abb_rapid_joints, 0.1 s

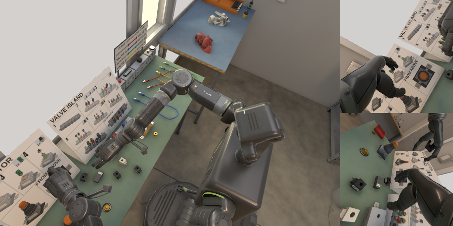R joints 94 12 -110 90 53 -24 20, 508 133 106, 40 12 -91, 15 97 19, 70, tips 15 4 124, 24 89 125, 6 90 125, -10 40 66, -21 39 59. L joints 118 73 -124 113 33 -28 49, 555 327 217, 52 9 -85, -79 44 -43, 65, tips 15 -7 124, 23 -87 125, 7 -86 125, -10 -40 66, -22 -39 59. Torso joints 290. Base. Camera 195 440 1065, 14 -59 -79, -88 -44 17
T_ROB_R: MoveAbsJ [93.8,11.8,-109.9,90.1,52.5,-24.3,20.1], vmax, fine, tool0;
T_ROB_R: g_MoveTo 70.2;
T_ROB_R: Set_thumb [15.2,4.2,124.3];
T_ROB_R: Set_index [23.6,89.3,125.5];
T_ROB_R: Set_middle [6.1,89.5,125.5];
T_ROB_R: Set_ring [-10.0,39.9,65.9];
T_ROB_R: Set_little [-21.1,39.1,59.5];
T_ROB_L: MoveAbsJ [117.6,72.7,-124.5,113.3,33.1,-27.6,48.6], vmax, fine, tool0;
T_ROB_L: g_MoveTo 64.6;
T_ROB_L: Set_thumb [15.3,-6.8,123.9];
T_ROB_L: Set_index [23.3,-86.6,125.4];
T_ROB_L: Set_middle [6.5,-86.2,125.1];
T_ROB_L: Set_ring [-9.9,-39.9,66.0];
T_ROB_L: Set_little [-21.6,-38.8,59.3];
Set_torso [290.1];
Set_base [0.0,0.0,0.0];

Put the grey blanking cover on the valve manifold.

T_ROB_R: MoveAbsJ [99.8,4.2,-115.6,82.3,81.4,-21.4,-3.2], vmax, fine, tool0;
T_ROB_R: Set_thumb [15.2,4.0,124.3];
T_ROB_R: Set_index [23.6,89.5,125.5];
T_ROB_R: Set_middle [6.1,89.6,125.5];
T_ROB_R: Set_ring [-10.0,40.0,66.0];
T_ROB_R: Set_little [-21.5,39.4,59.4];
T_ROB_L: MoveAbsJ [117.8,72.7,-124.5,113.3,33.5,-27.7,48.3], vmax, fine, tool0;
T_ROB_L: Set_thumb [15.3,-6.7,123.9];
T_ROB_L: Set_index [24.1,-87.2,125.4];
T_ROB_L: Set_middle [6.5,-86.1,125.0];
T_ROB_L: Set_ring [-9.9,-39.8,66.0];
T_ROB_L: Set_little [-21.4,-38.7,59.3];
Set_torso [289.0];
